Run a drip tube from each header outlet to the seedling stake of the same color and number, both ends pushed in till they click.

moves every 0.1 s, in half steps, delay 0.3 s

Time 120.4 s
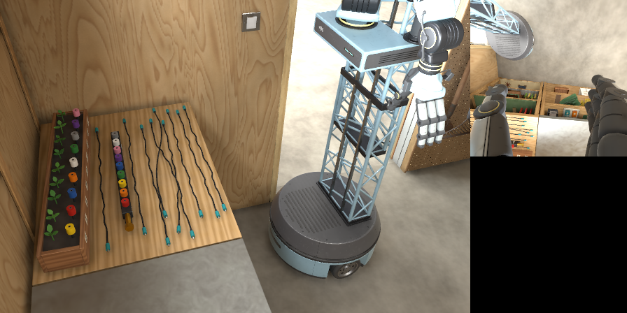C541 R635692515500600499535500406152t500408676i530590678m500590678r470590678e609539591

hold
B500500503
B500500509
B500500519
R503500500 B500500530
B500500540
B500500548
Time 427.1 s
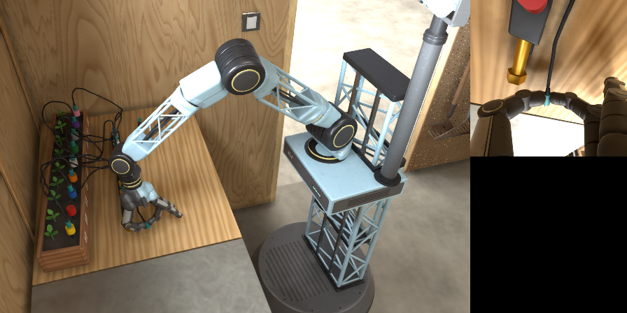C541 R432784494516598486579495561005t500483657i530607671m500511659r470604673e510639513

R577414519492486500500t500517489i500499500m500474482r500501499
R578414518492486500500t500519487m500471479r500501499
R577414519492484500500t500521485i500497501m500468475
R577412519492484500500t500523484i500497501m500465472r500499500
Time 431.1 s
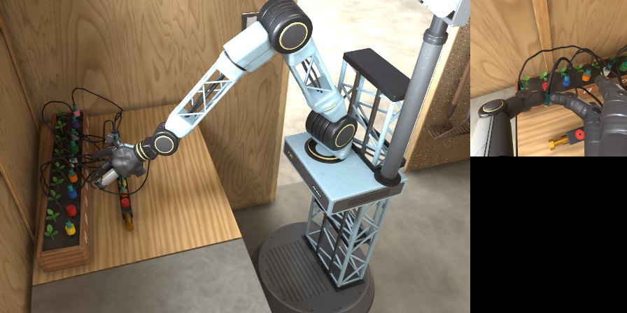C541 R390737495411546495502514599004t500483657i530595676m500511660r470594676e530624516

R448540485515512538500
R457542488514510530500e439590439
R468540489509506522500t500525483m500462468
R479532498505504514500
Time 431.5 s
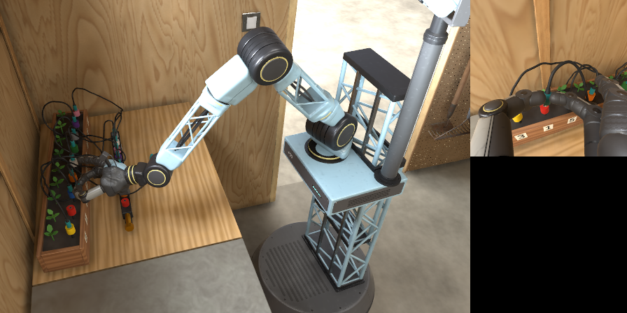C541 R378742493403522506507505600004t500483657i530595676m500511660r470594676e517641500

R489524499t500524484i500499501m500463471
R493512498t500521486i500495502m500467475r500495502
Rt500518489i500491504m500471480r500491503
Rt500515491i500493503m500475484
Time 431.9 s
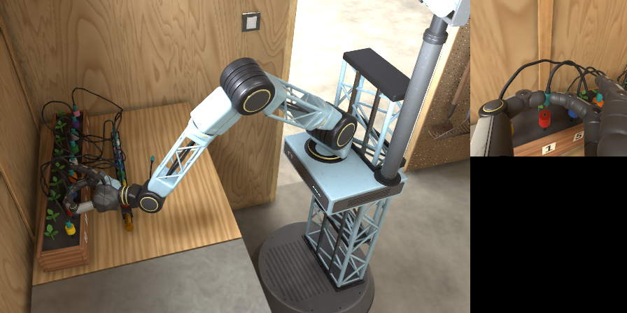C541 R371750491401508511511500599004t500483657i530595676m500511660r470594676e509653494

Rt500513493i500498501m500479487r500498501
Ri500503498r500504499
Ri500505498r500505498
hold
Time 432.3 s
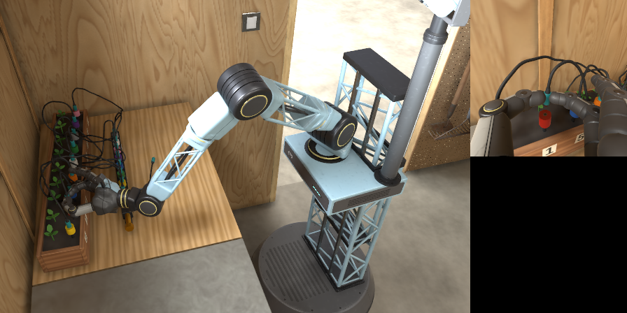C541 R371750491401507511511500599005t500483658i530588679m500511660r470587679e509653494

Ri500504499r500503499
hold
R500504500501498499500
R500512500504498499500
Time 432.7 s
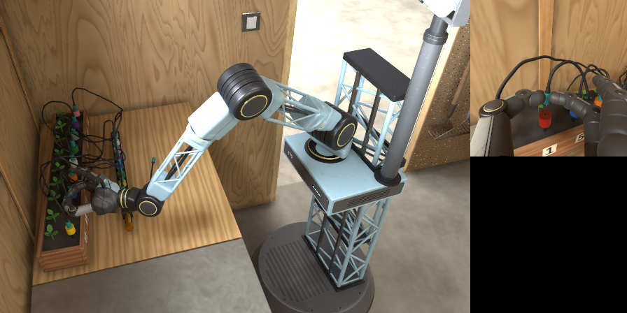C541 R371750491401507511511500599005t500483658i530592677m500511661r470591677e509653494

R500516500504498499500
R501518499504500499500i500500499r500501499
R501516499504500499500
R500514500
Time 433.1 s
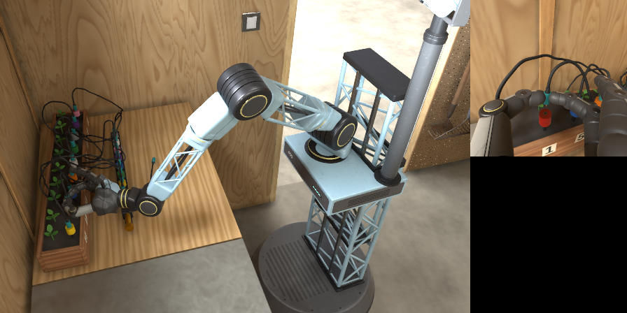C541 R371752491401508510510498599005t500483658i530594677m500511661r470593677e508654493

R500512500
R500512500
R500514500
R499514501
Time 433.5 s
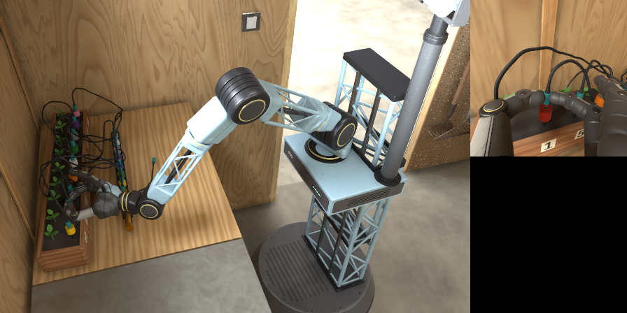C541 R371755491401508510510496599005t500483658i530594676m500511661r470594676e507656492

R499512501t500515491i500501500m500477485
Rt500518490m500473482
R499510501t500520487m500470478
Rt500522485m500467474
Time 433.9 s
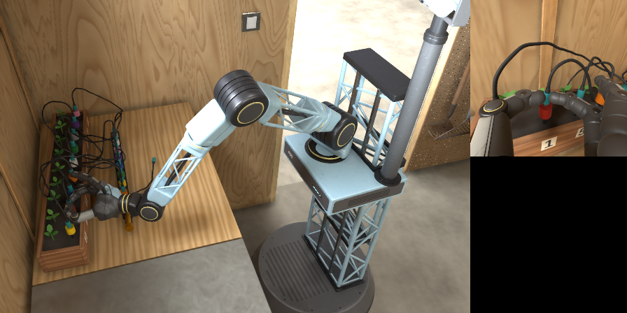C541 R371757491401508510510496599005t500483658i530594676m500511661r470594676e506658492

Rt500525482m500463469
R499514501t500526481m500461466
R500520503m500461467
R500528503
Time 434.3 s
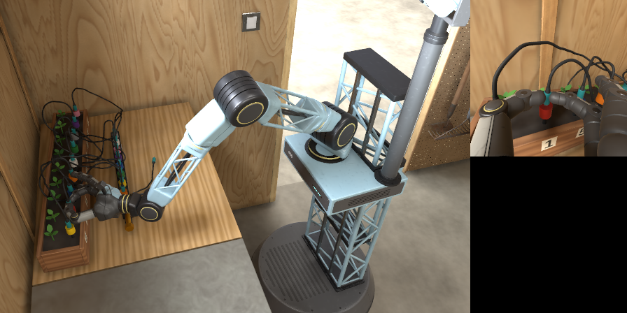C541 R371757490401508510510496599004t500483658i530595676m500511661r470594676e506658492

R500536503
R500538503
R500530503
R500522503
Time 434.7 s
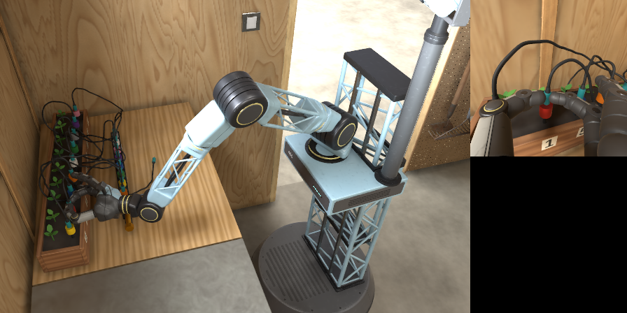C541 R371758490401507510510496599004t500483658i530595676m500511661r470594676e506659492

R500508503
R500500503
R500496503
R500494503
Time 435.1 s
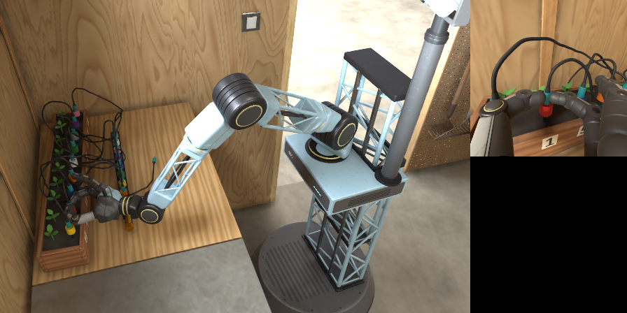C541 R371759490401507510510496599004t500483658i530595676m500511661r470594676e506659492

hold
hold
Rm500462467r500501500
Rt500519487i500509496m500472478r500509496
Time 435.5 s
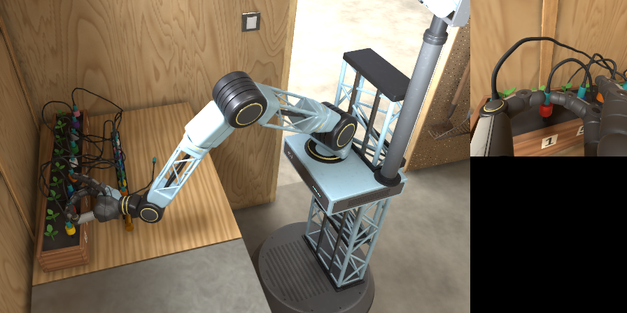C541 R371759490401508510510496599004t500483658i530595676m500510661r470594676e506658492

Rt500505496i500517491m500493493r500520489
Rt500495500i500522487m500508499r500522486
Rt500494500i500518488m500510499r500519487
Rt500494500i500512490m500511500r500512491
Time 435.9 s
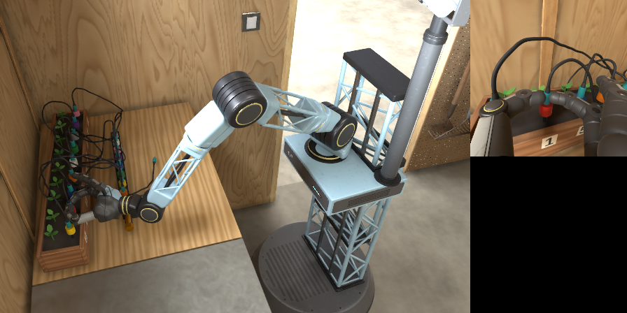C541 R371759490401508510510496599005t500483658i530604672m500511661r470604672e506658492

Ri500506494m500505501r500507494
Rt500499500i500505496
R503500500t500499500m500501500
R513500499t500496500m500504500r500502499
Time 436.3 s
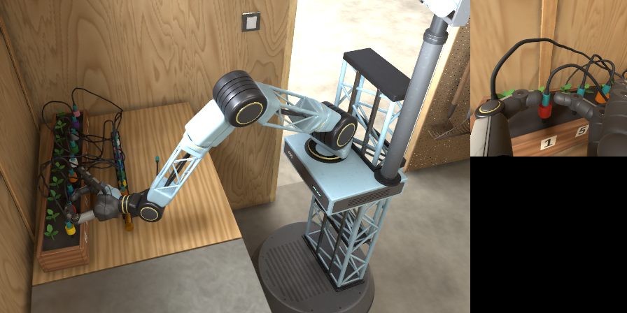C541 R371758491401508510510496599021t500477658i530619662m500521660r470622659e506658492

R527496497500500497500t500493500i500504496m500507500
R541478495499500490500t500490501m500510500
R547454495497500481500t500489502i500504497m500511502e560428515
R545436496496502471500t500488507i500505496m500511507e581410521
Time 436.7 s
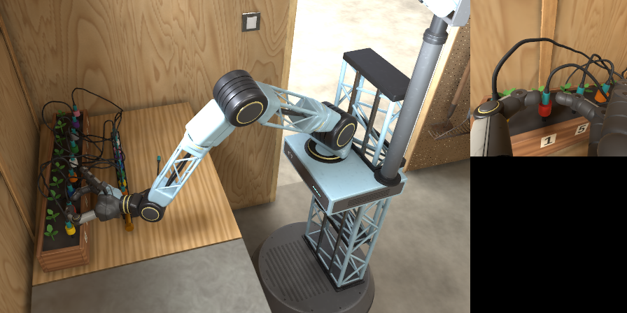C541 R373758491401509510510496599028t500474658i530622659m500525660r470625657e507656492

R541428495497502464500t500488512i500503497m500511512e586406532
R537426496497502462500t500488514m500511513
R534426504497502462500m500507509
R524440527500490467500i500503498
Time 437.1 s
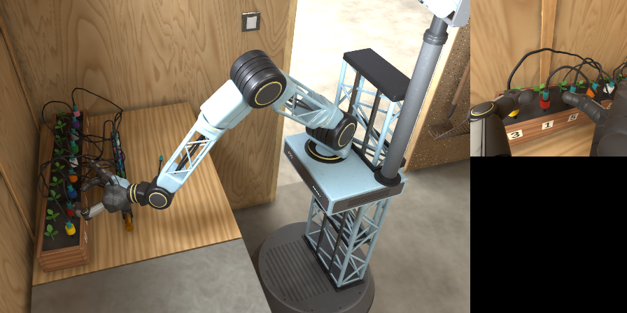C541 R383747489404526510510496599056t500460664i530625657m500539668r470625657e522639497

R513458550504478472500
R503484568505478479500i500502498
R496500558505480482500
R495512548505482485500
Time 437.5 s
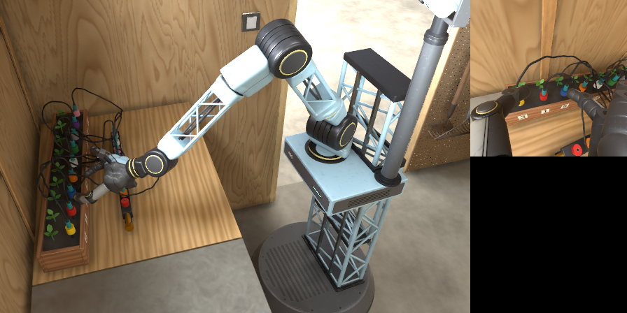C541 R388735494412548505502493600072t500451675i530624657m500546676r470625657e534625509

R493508552505482485500
R493508558506482483500
R492504559507482480500
R497506565510482478500
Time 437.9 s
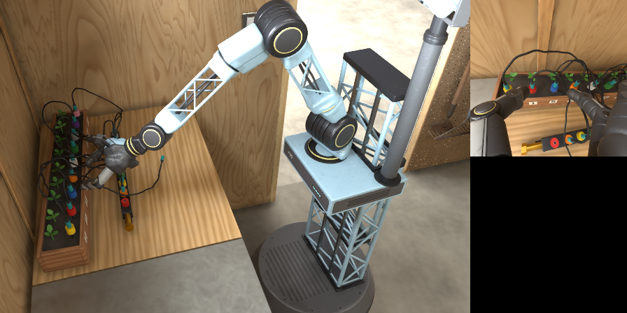C541 R388736505418558496488490599071t500452674i530625656m500546677r470625657e531621524

R505504574510480475500
R516506580511480474500
R529508588513480472500
R541512587517480471500
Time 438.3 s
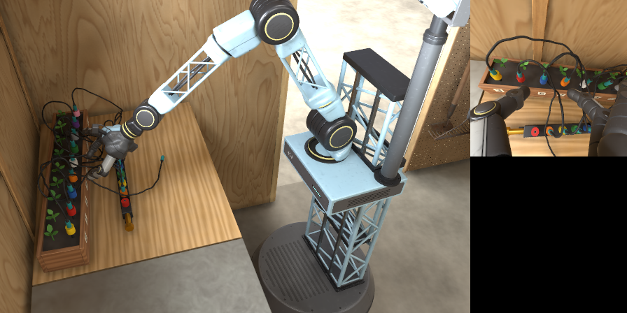C541 R387738519429570490473486595071t500452674i530625657m500546677r470625657e528619538

R550516590517480471500
R557516589517482471500t500503495m500496495
R560516589518482470500t500507490m500493490
R564514585520482471500t500509486m500491486
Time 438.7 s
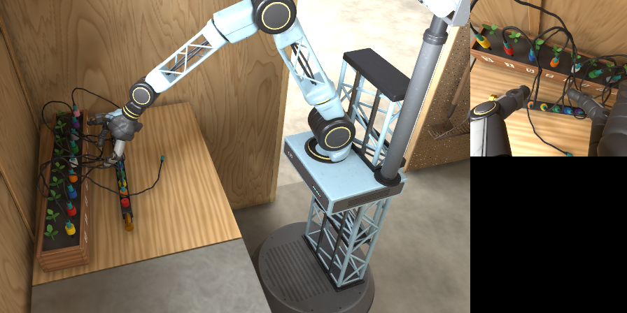C541 R396740537446583490457483588071t500452674i530625657m500546677r470625657e529617548

R566514584520484471500t500510488m500491489
R567514582520486471500t500508492m500491493
R569516581520486471500t500505496m500490497
R563524575520486471500t500503499m500490499
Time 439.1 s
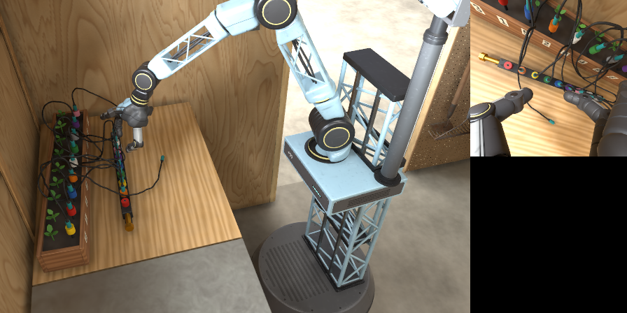C541 R407743553462592494444482581052t500461664i530625657m500536664r470625657e531616551

R553536570521484470500t500503501m500495500
R537554561521484470500t500505502m500495500
R515574549520484468500t500507501
R500588538517484471500t500505500
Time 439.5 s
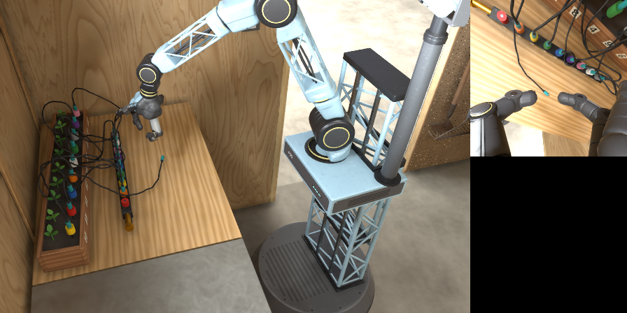C541 R422747570481598504432484572033t500468656i530625657m500525660r470625657e531616553

R490596528512486475500t500504500
R492588518508490482500t500500499m500498499
R495572510505494490500t500506497i500495504m500488495r500497502
R498552504504496496500t500501500i500499500m500500501r500499500
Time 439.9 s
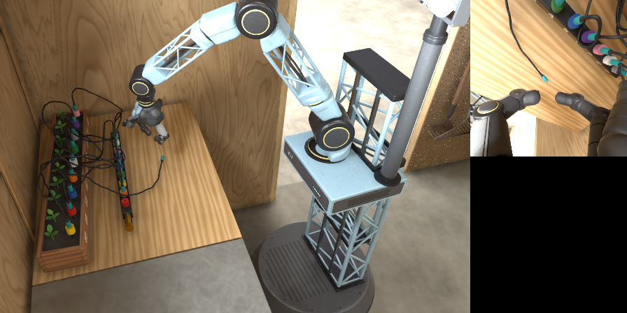C541 R425765581503599516421492560024t500474658i530625657m500521660r470625657e514627551

R499532501t500504499i500499501m500496499r500499501
R499516499t500500501i500503498m500506502r500502498
R500508500500500500500m500504501
Rt500499501
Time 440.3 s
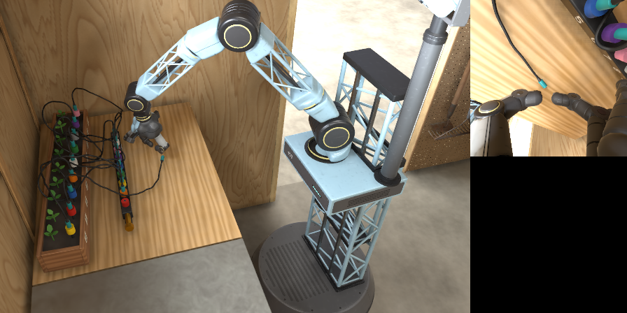C541 R424777583507598520418494557016t500477657i530623658m500517659r470623658e505634550

Rm500502501
hold
hold
R507510502500490500500
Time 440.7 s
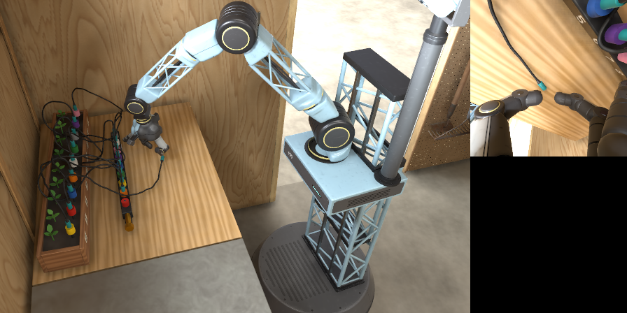C541 R424778583507598520418494557020t500477658i530625657m500521660r470624657e504635550

R514520503500480500500
R515524505499472501500
R515522505499466501500
R514522506500462500500
R514522503500462500500
R515530505500468500500
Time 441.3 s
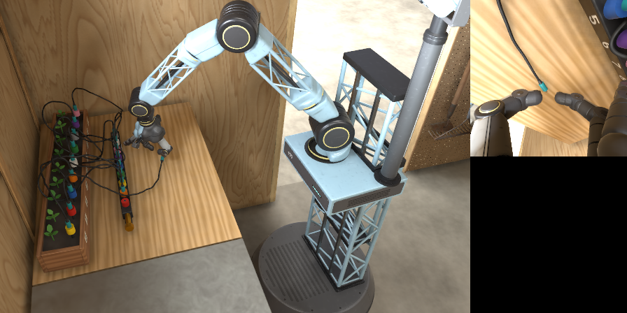C541 R426782583504598520410494544021t500477658i530625657m500521660r470624657e505634552

R515538505500474500500
R510540505500484500500
R504536502
R501526501
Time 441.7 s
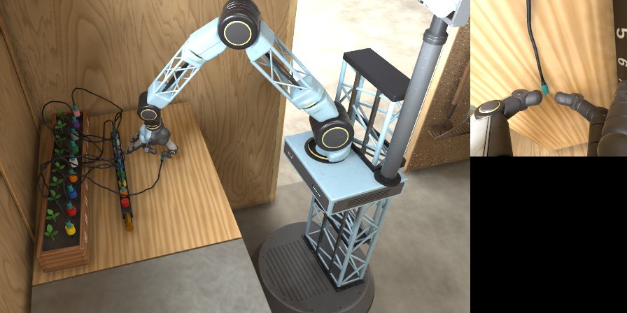C541 R429788585499598520402495520021t500477658i530625657m500521660r470624657e505634555

R500516500
R500508500
hold
Rt500503501m500497500
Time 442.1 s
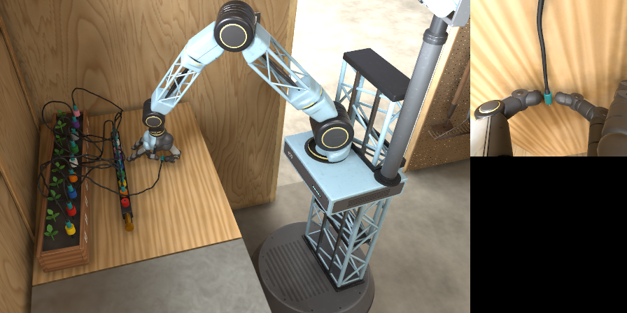C541 R430794585498598520401495515020t500477657i530625657m500521660r470624657e502636555

Rt500504501m500495500
hold
Rt500503501m500495500
Rm500496500
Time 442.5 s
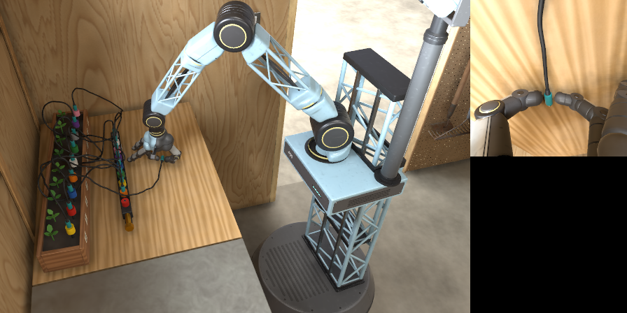C541 R430795585498598520401495515016t500479656i530625657m500519660r470624657e502637555

Rt500502501m500496500
Rt500506497i500498502m500487493r500498502
Rt500515491i500495505m500474482r500496504
Rt500522485i500491507m500466471r500493506
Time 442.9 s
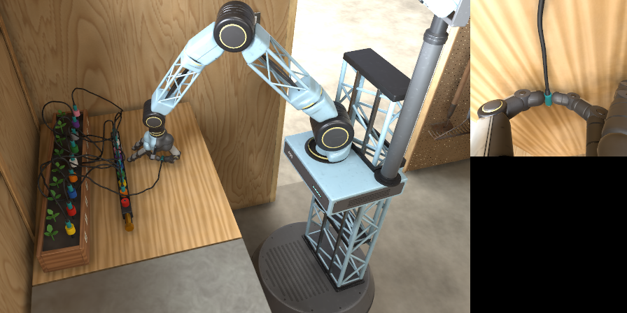C541 R430795585498598520401495515010t500482657i530625657m500515660r470624657e502636555

Rt500521487i500492507m500467474r500492506
Rt500523487i500492506m500465473r500492506
Rr500492506
Rt500522486i500492506m500465472r500492505
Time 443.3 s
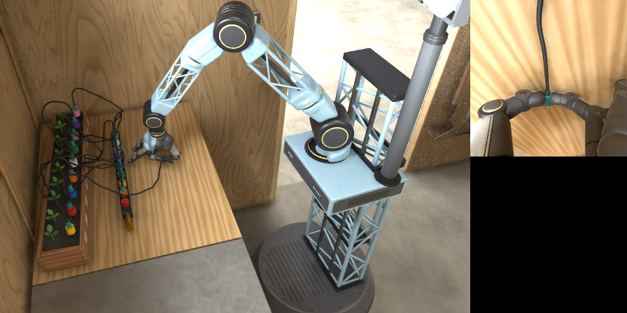C541 R430795585497598520401494515005t500484655i530620661m500512658r470618662e502637555

Ri500492506r500492505
Rr500492505
R501502501r500492505
R501494501i500492506m500464471r500492504
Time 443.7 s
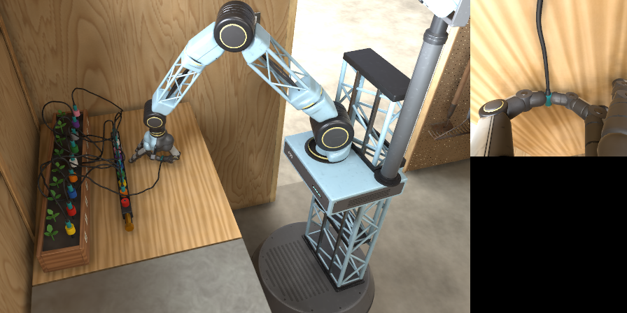C541 R430795585496598520401493515005t500484656i530618663m500512659r470608669e503636555

R503478500r500492504
R504458502500502497500i500492506r500494503
R515436505497506503500t500519488i500492505m500468475r500494503
R536420513494514508500t500516490i500492505m500472479r500491504
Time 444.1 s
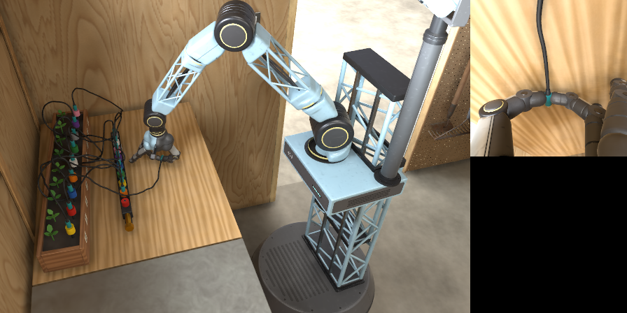C541 R430793585497598520401494515005t500484656i530613667m500512659r470598674e504635555

R553414517491520517500t500513493i500492505m500476484r500491503
R557420513489526521500t500510495i500493504m500480488r500494502
R546428506489530524500t500509495i500498501m500482489r500501500
R525432501489530524500i500501499r500505498
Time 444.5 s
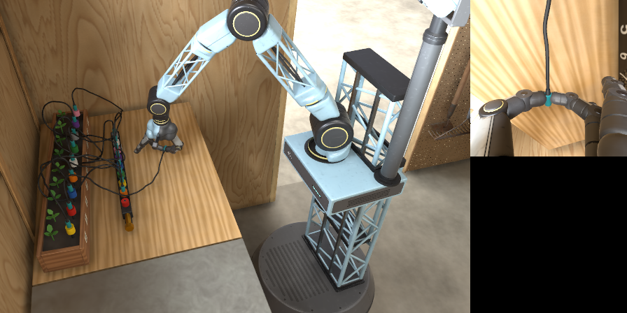C541 R436778587492598517404488524005t500484656i530603673m500512659r470589679e518624557

R495434491489528524500t500512493i500502499m500478486r500505498
R463436480489528524500t500515491m500475482r500504498
R433440469489526524500t500512493i500499500m500479486r500502499
R418446461489522524500t500515491i500501499m500475482
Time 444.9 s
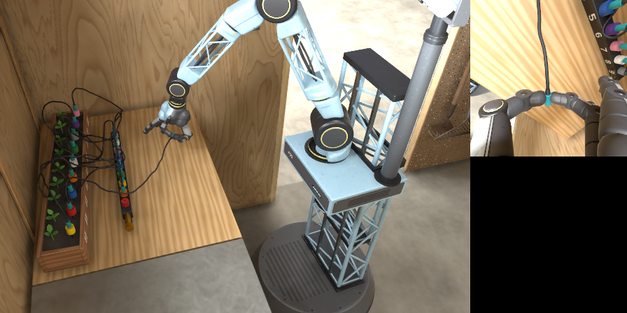C541 R442763587477597512414474545005t500484656i530601674m500512660r470591678e536614559

R413456455489520526500t500517490i500500499m500472479r500501500
R414466451487520531500t500519488i500498501m500469476
R423478448486522532500t500521486i500496502m500466472r500501500
R436490453486520532500t500522485i500496502m500464470
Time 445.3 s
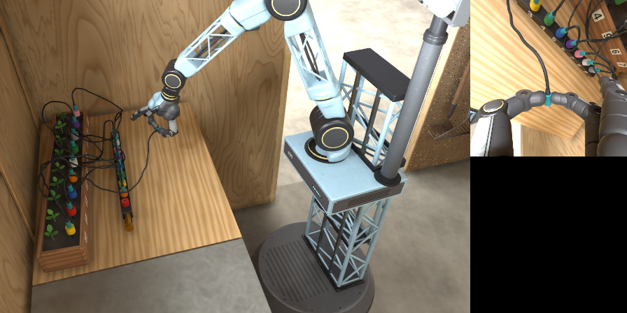C541 R428752581465593510427466559005t500484656i530601674m500512660r470593677e539612556

R447496454487518533500t500523485m500463470
R458500454487518533500
R471502453486520535500i500498501
R481502452486518535500
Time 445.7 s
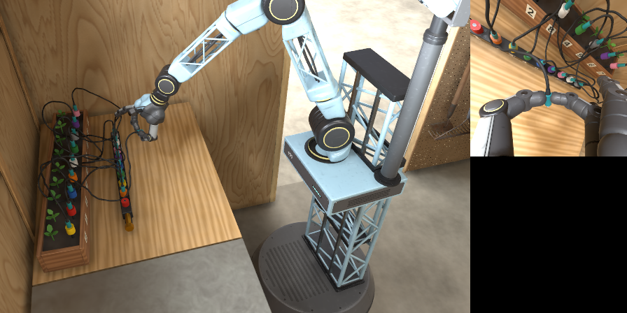C541 R411748569444583508448458574005t500484656i530597675m500512660r470594677e536614552

R494502452486518535500
R504500448484518533500
R515500445486518532500e498502472
R524498443486518532500i500499500m500464471r500499500e497504467
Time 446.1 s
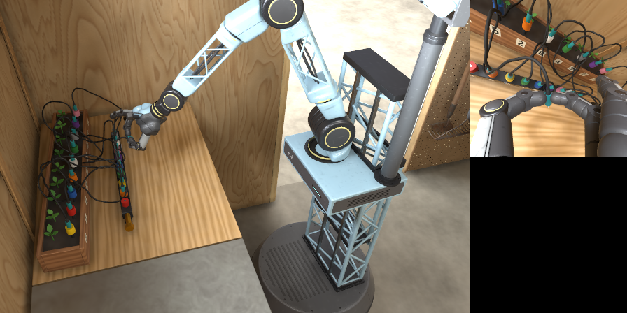C541 R406747561429570508467456583004t500485656i530596676m500512660r470594677e535615548

R532500441483518532500t500522485e496506466
R538504441482520530500t500523484i500499500m500463469e489510464
R541510438483520529500r500501500
R540514437483520529500
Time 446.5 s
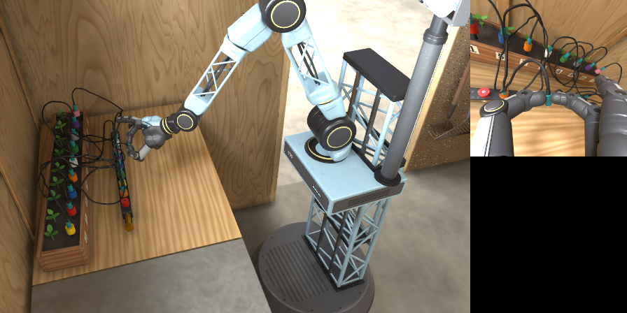C541 R410747547415551512491462592004t500485656i530595676m500512660r470593677e534615542

R531522436483520532500
R514526436483518532500
R496538433482516530500
R476546432480512529500
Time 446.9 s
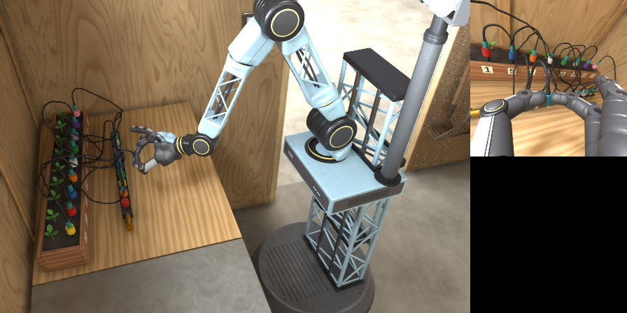C541 R418749535408534520511475596004t500485656i530594676m500512660r470595677e529620532

R465554438482510527500
R458562449485508522500
R462560464488504516500t500521486m500465472r500499500
R471548480494502511500t500519488i500498501m500468476r500498501
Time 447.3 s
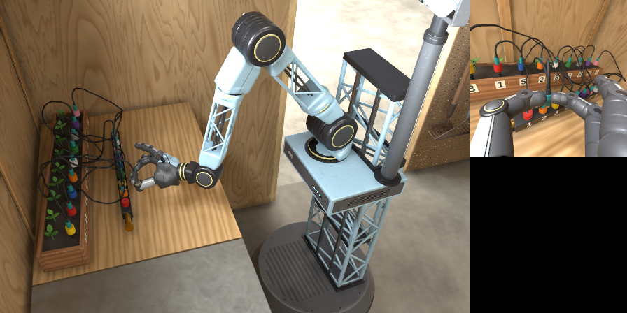C541 R416756523405520525523490597004t500485656i530594676m500512660r470595677e518630521

R479536492497500506500t500516491i500497501m500472481r500497501
R487524498t500513493i500495502m500476485r500496501
R493514501t500511495i500498501m500480488r500498501
R499506501500500500500t500511494i500501500r500501499
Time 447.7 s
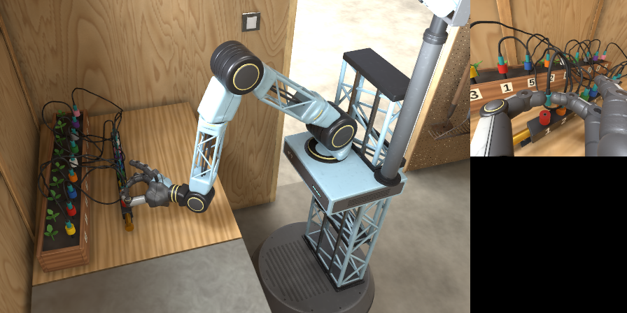C541 R408767516404512527527500596005t500484657i530593677m500512660r470593677e503648511

Ri500503499r500503499
hold
hold
R497506500497500500500
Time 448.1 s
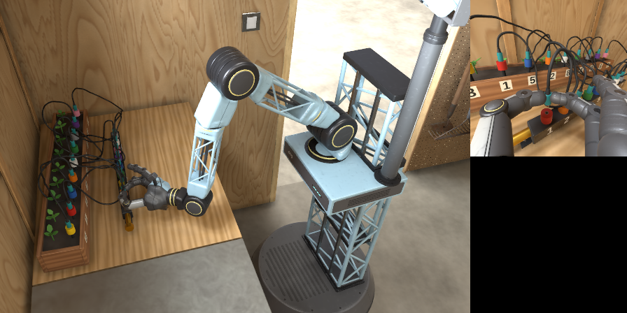C541 R408769516404511527527500596005t500484657i530592677m500512660r470592677e501650511

R496514501493500498500
R496518501492500497500
R497518503492500497500
R499516501
R500514500i500501499r500501499
